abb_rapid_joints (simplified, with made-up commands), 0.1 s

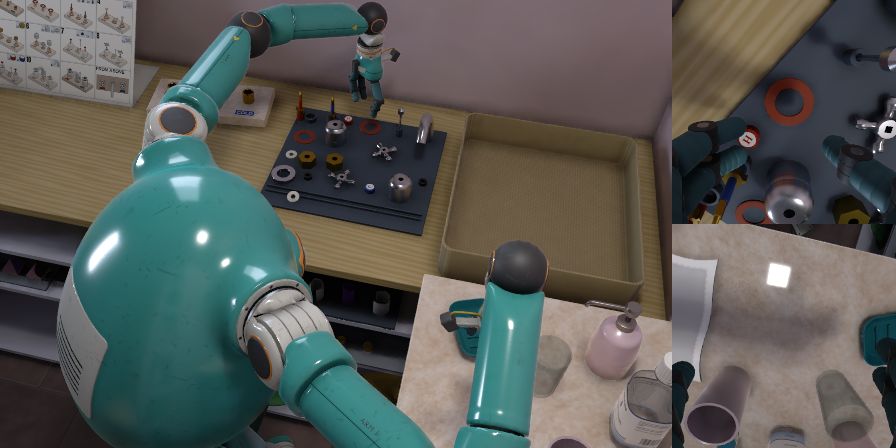R joints 10 95 43 127 -66 112 167, 303 -383 255, 0 1 -100, 50 87 0, 126, tips 0 -75 146, 12 74 147, -12 74 147. L joints 101 68 -88 54 -76 80 -87, 618 432 87, 0 0 -100, -8 -100 0, 54, tips 0 37 145, 12 -35 146, -12 -35 146. Torso joints 420. Base. Camera -198 -763 1187, 36 58 -73, 86 -51 1
T_ROB_R: MoveAbsJ [10.4,94.7,43.5,126.8,-66.4,112.3,166.5], v10, fine, tool0;
T_ROB_R: g_MoveTo 126.1;
T_ROB_R: Set_thumb [0.0,-74.9,145.6];
T_ROB_R: Set_index [11.5,73.7,146.7];
T_ROB_R: Set_middle [-11.5,73.7,146.7];
T_ROB_L: MoveAbsJ [101.4,67.7,-87.8,54.0,-75.8,80.1,-87.0], v10, fine, tool0;
T_ROB_L: g_MoveTo 54.2;
T_ROB_L: Set_thumb [0.0,36.5,145.1];
T_ROB_L: Set_index [11.5,-35.0,146.4];
T_ROB_L: Set_middle [-11.5,-34.6,146.1];
Set_torso [419.8];
Set_base [0.0,0.0,0.0];

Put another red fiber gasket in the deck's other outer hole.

T_ROB_R: MoveAbsJ [10.4,94.6,43.6,126.8,-66.3,112.3,166.6], v10, fine, tool0;
T_ROB_R: Set_index [11.5,73.6,146.8];
T_ROB_R: Set_middle [-11.5,73.6,146.8];
T_ROB_L: MoveAbsJ [98.5,63.0,-87.6,49.1,-76.0,77.5,-89.6], v300, fine, tool0;
T_ROB_L: g_MoveTo 54.7;
T_ROB_L: Set_thumb [0.0,36.8,145.1];
T_ROB_L: Set_index [11.5,-35.6,146.4];
T_ROB_L: Set_middle [-11.5,-34.9,146.2];
Set_base [-0.1,0.0,0.0];
